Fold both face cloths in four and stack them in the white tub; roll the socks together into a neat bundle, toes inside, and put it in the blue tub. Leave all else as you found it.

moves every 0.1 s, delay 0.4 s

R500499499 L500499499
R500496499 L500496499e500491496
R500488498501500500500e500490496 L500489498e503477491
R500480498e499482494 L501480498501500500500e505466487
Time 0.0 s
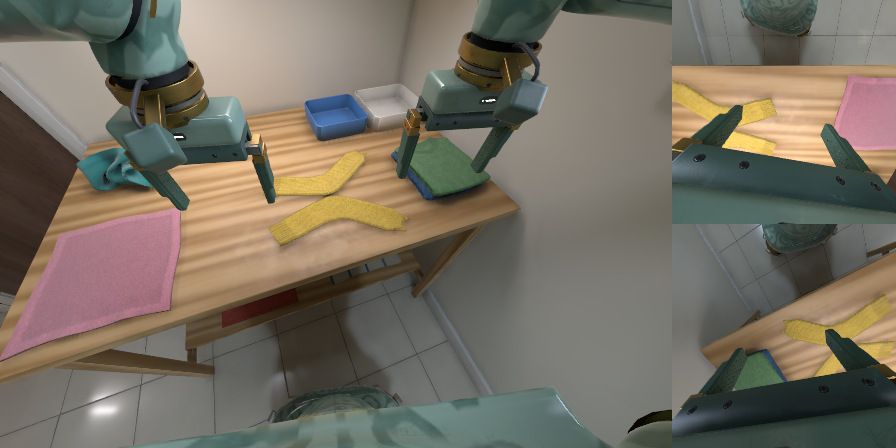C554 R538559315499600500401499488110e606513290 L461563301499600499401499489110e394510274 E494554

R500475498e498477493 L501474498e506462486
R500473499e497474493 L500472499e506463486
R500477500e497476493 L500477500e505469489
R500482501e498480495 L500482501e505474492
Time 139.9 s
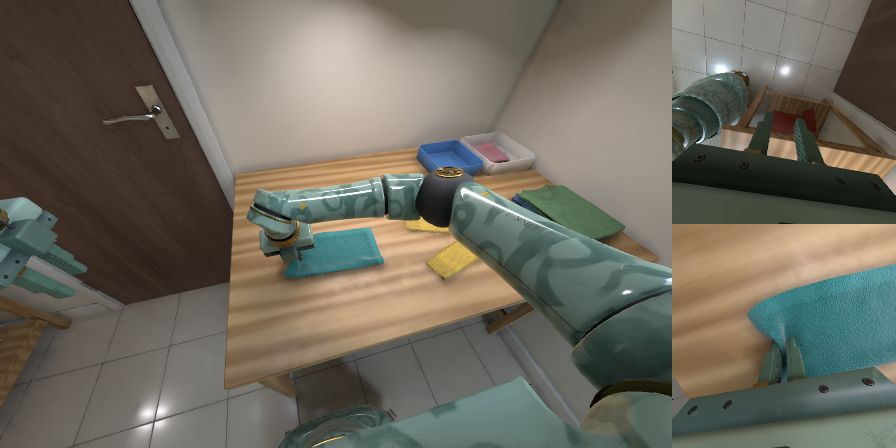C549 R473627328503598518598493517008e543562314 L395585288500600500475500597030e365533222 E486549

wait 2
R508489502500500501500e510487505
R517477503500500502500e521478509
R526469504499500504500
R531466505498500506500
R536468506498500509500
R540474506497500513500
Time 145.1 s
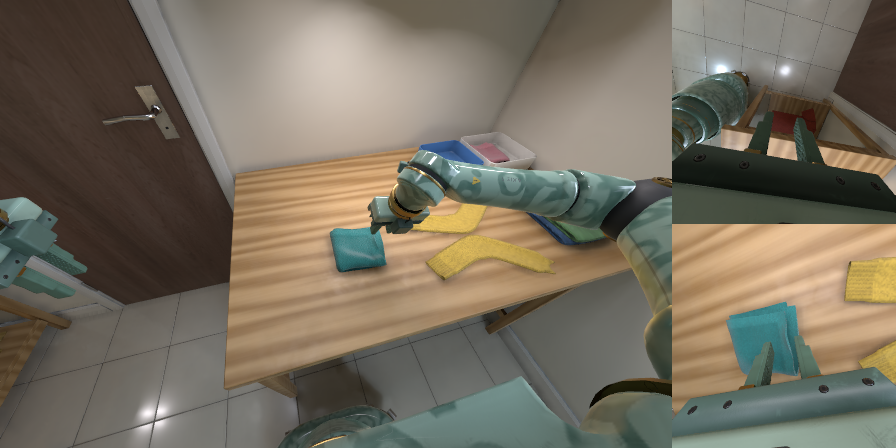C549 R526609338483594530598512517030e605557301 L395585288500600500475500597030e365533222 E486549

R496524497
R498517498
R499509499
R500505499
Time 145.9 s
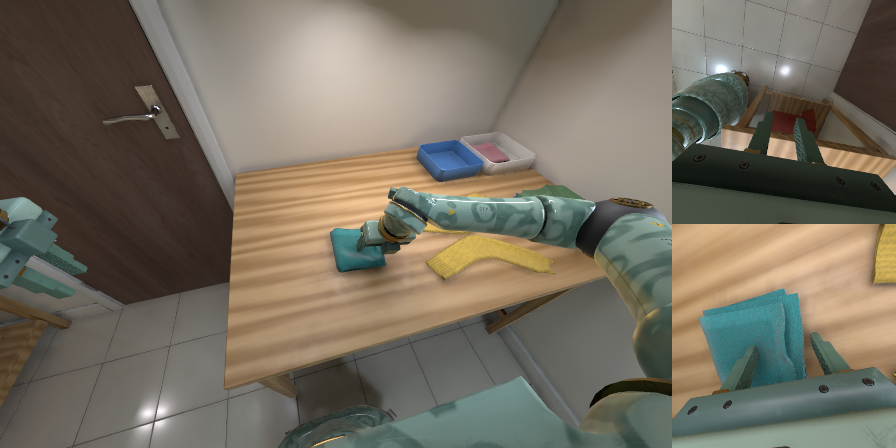C549 R524626336484594530598512515072e602566301 L395585288500600500475500597030e365533222 E486549

R500502499500499499460
R501503500500500499460
R502504500499501499490
R503505500499500499491
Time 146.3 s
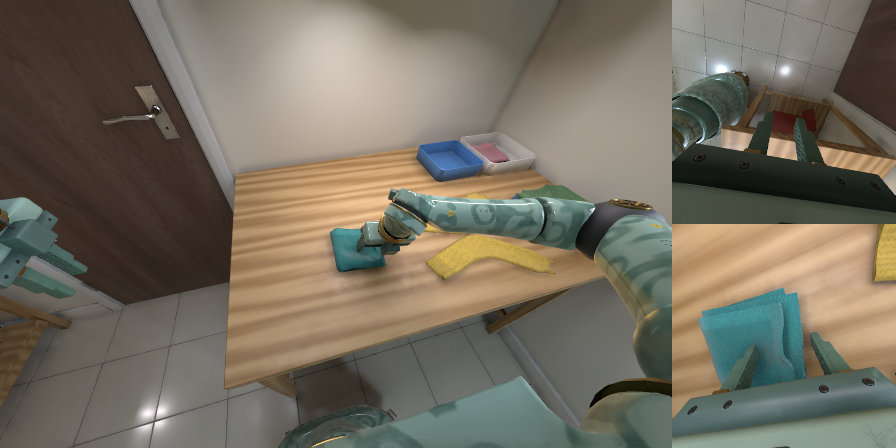C549 R524626336483594531598513514069e602566301 L395585288500600500475500597030e365533222 E486549

R502504500500500499490
R502504499500500499493
R501504499499500499492
R501503499499500499494
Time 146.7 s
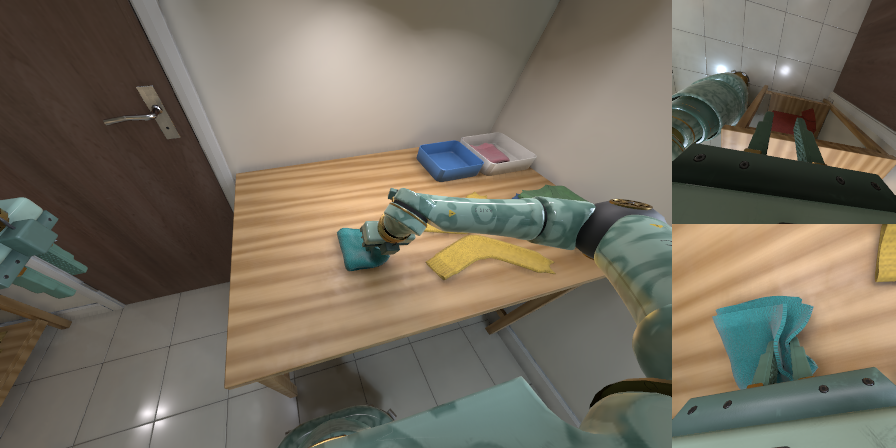C549 R524625336483594531598513514023e602566301 L395585288500600500475500597030e365533222 E486549

R501503499499500499494
R501504500500500499494
hold
R501503499
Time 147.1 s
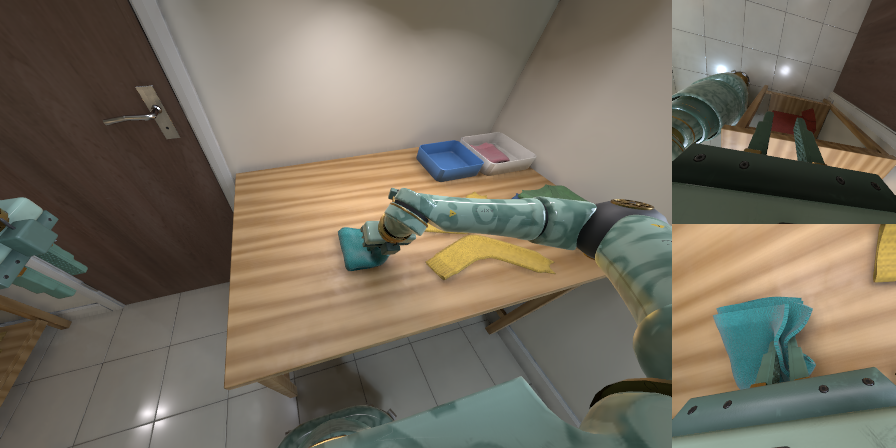C549 R524625336483594531598513515013e602566301 L395585288500600500475500597030e365533222 E486549

hold
hold
hold
R494490499
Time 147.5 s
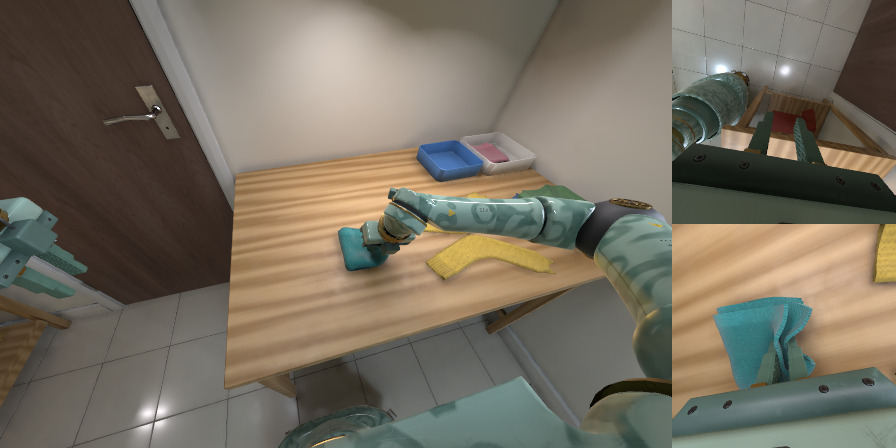C549 R523625336483594531598513515012e602566301 L395585288500600500475500597030e365533222 E486549

R488478498
R483466498499500500500
R482457499499500500500
R484453502
R487452505
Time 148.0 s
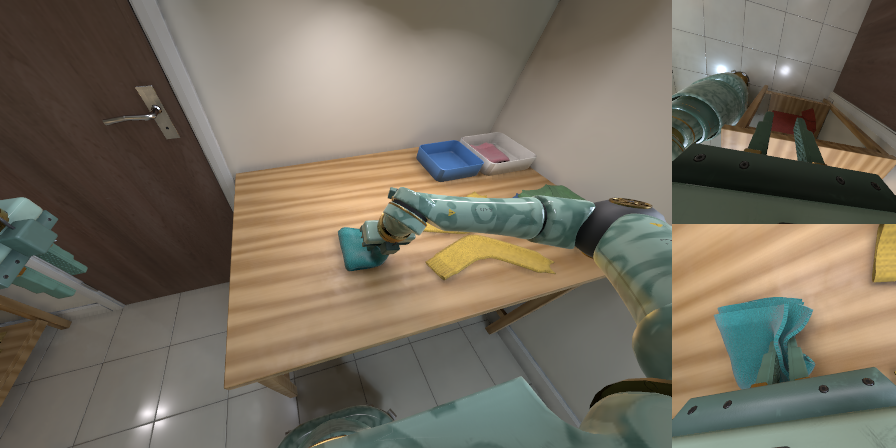C549 R523624336484594531598512514011e601565301 L395585288500600500475500597030e365533222 E486549

R491452507
R493453507
R495462506
R496472505
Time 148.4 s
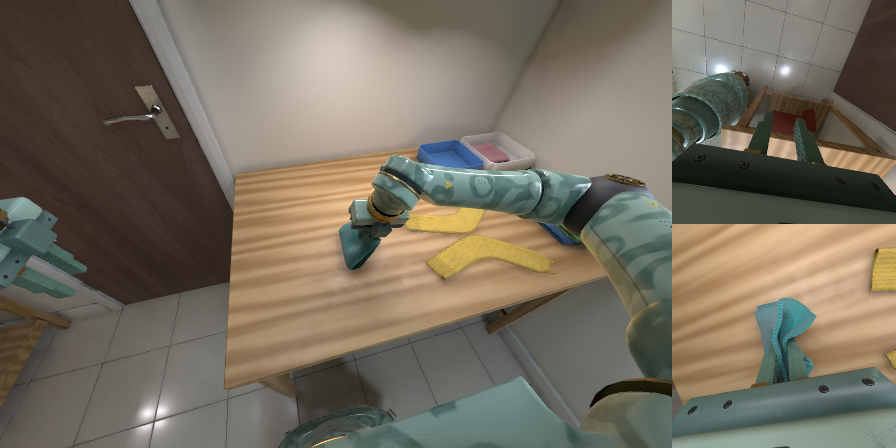C549 R516607336484594530598512514011e596558307 L395585288500600500475500597030e365533222 E486549

R498485503
hold
hold
hold
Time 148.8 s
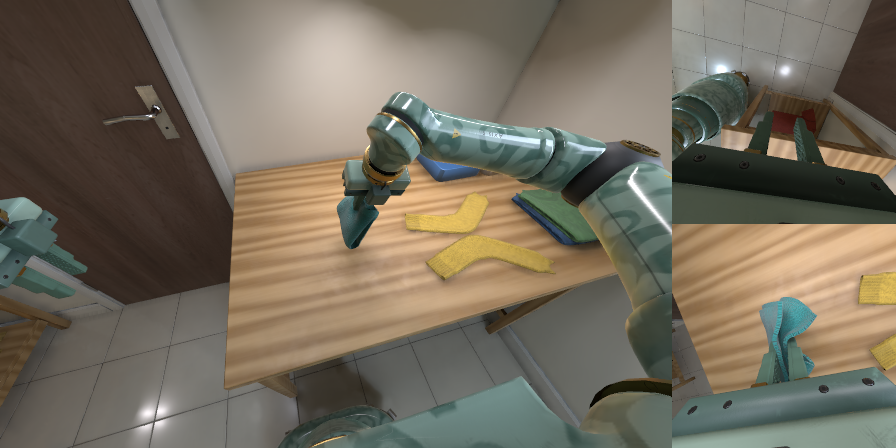C549 R512586339484594530598512515011e591547312 L395585288500600500475500597030e365533222 E486549

hold
hold
hold
hold
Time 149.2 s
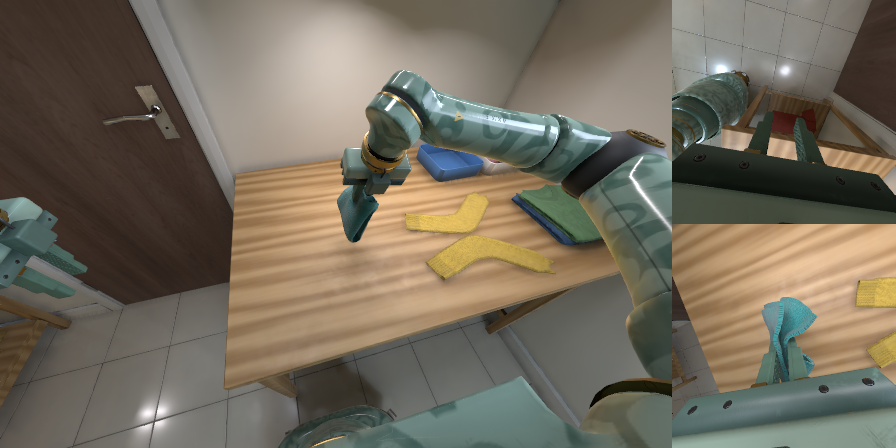C549 R512584339484594530598512515011e591546312 L395585288500600500475500597030e365533222 E486549

hold
hold
hold
hold
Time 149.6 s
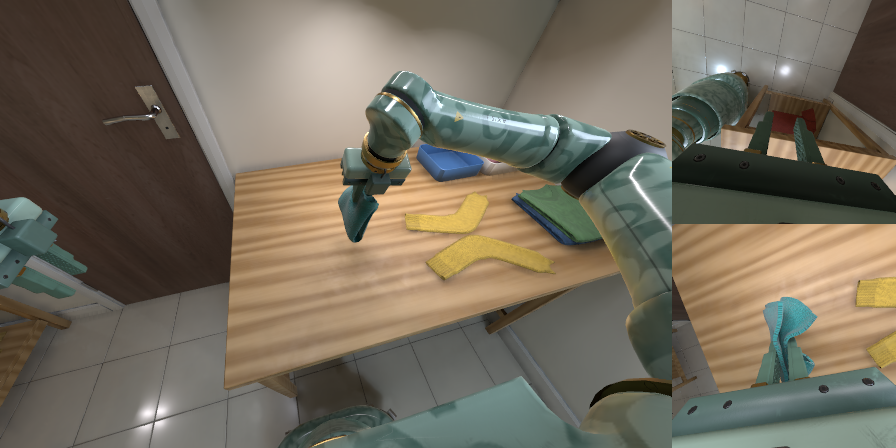C549 R512584339484594530598512515011e591546312 L395585288500600500475500597030e365533222 E486549

hold
hold
hold
hold
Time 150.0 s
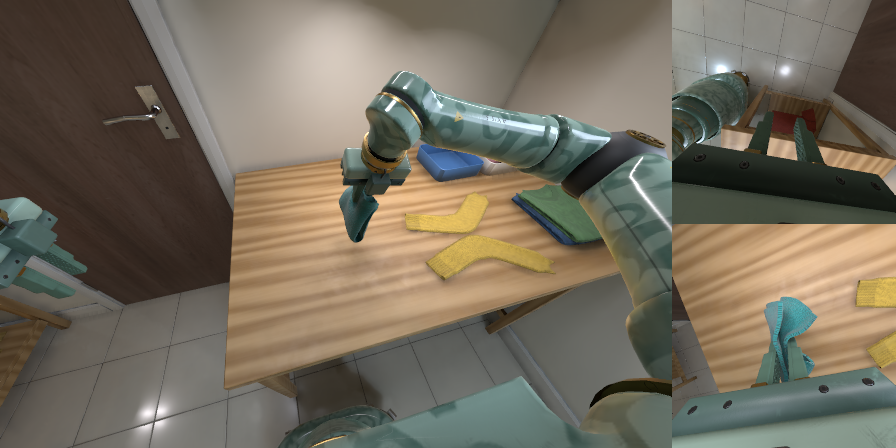C549 R512584339484594530598512515011e591546312 L395585288500600500475500597030e365533222 E486549

hold
hold
hold
hold
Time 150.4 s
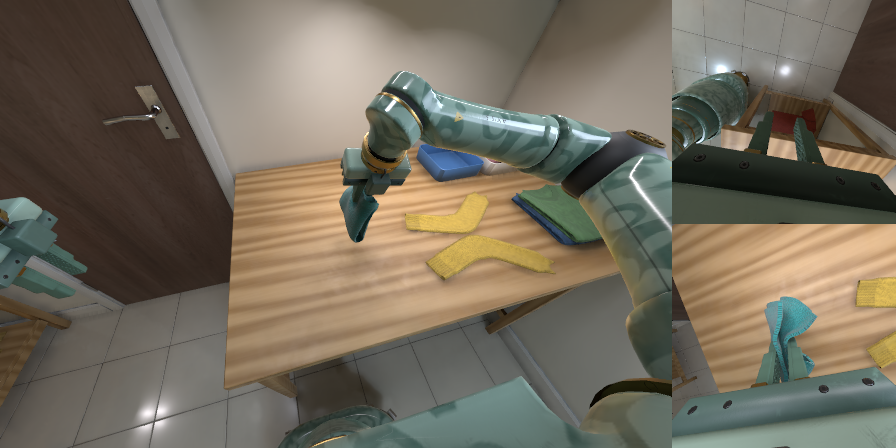C549 R512584339484594530598512515011e591546312 L395585288500600500475500597030e365533222 E486549

hold
hold
hold
hold
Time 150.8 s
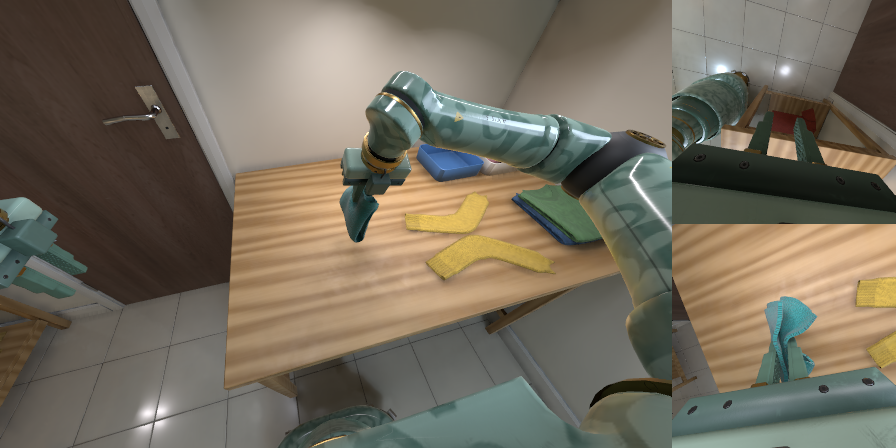C549 R512584339484594530598512515011e591546312 L395585288500600500475500597030e365533222 E486549

hold
hold
hold
hold
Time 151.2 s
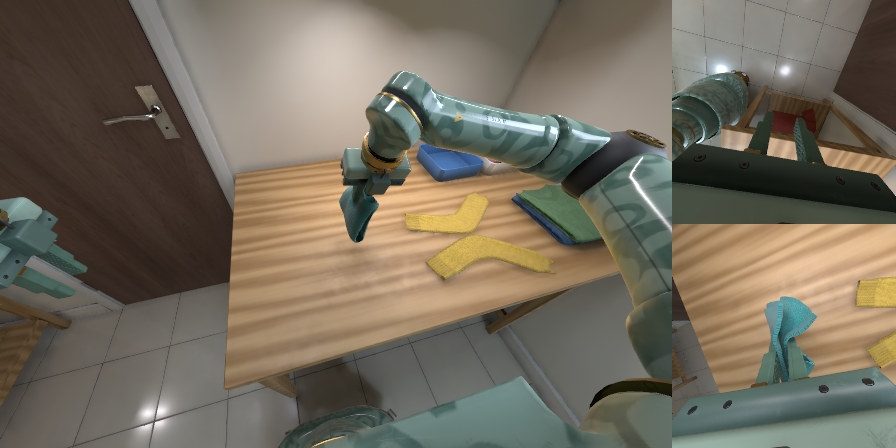C549 R512584339484594530598512515011e591546312 L395585288500600500475500597030e365533222 E486549

B499499501
B498495506
B495489512
B493483518
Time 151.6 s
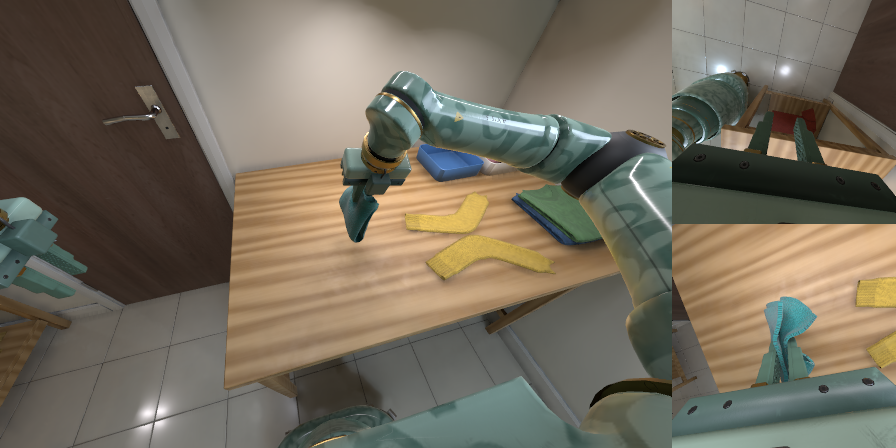C549 R512584339484594530598512515011e591546312 L395585288500600500475500597030e365533222 E486549

B490478524
B488473531
B486468536
B485463541
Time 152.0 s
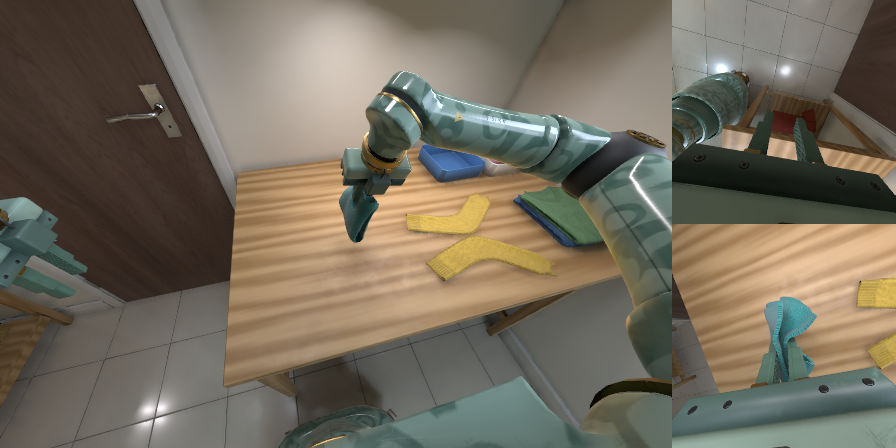C549 R512584339484594530598512514011e591546312 L395585288500600500475500597030e366533220 E486549

B483459545
R501499500500499500500 B481456549
R500499499 B480453552
B480450555
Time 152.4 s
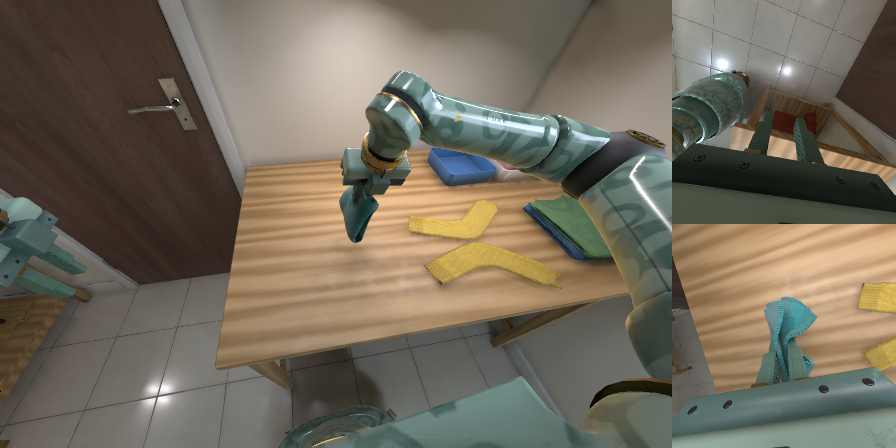C549 R512584339484594530598512514011e591546313 L395585288500600500475500597030e367533219 E486549

B479448557
B478446559
B478445560
B478446560
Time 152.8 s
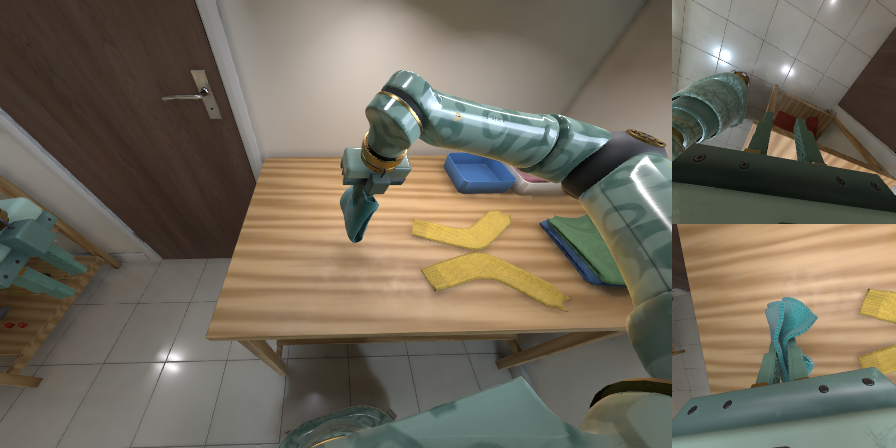C549 R512584339484594530598512514011e591546314 L395585288500600500475500597030e368533219 E486549

B478446560
B479447558
B480449556
B480451553
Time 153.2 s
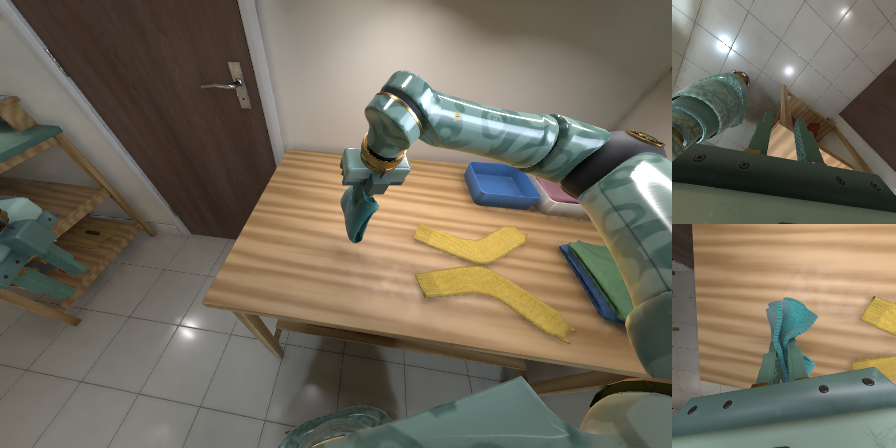C549 R512584339484594530598512514011e591546312 L395585288500600500475500597030e365533222 E486549

R500500500 B481454550
B483458546
B484462542
B486467537
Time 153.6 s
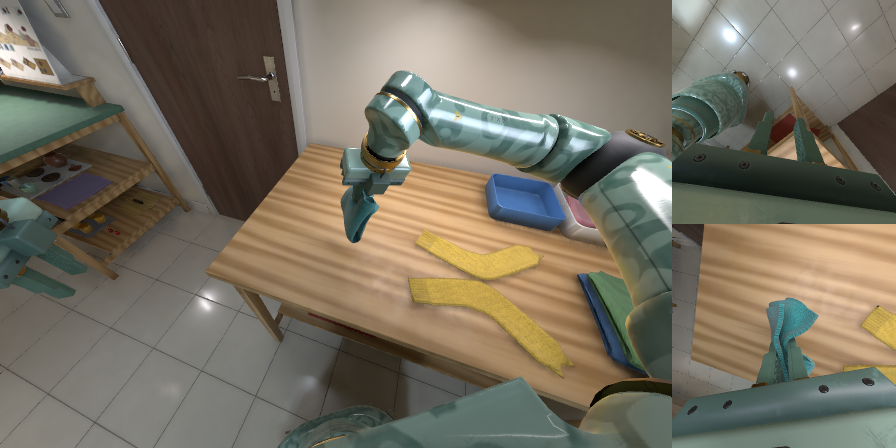C549 R512584339484594530598512514011e591546313 L395585288500600500475500597030e367533219 E486549

B488471532
B490477527
B491482521
B494487514
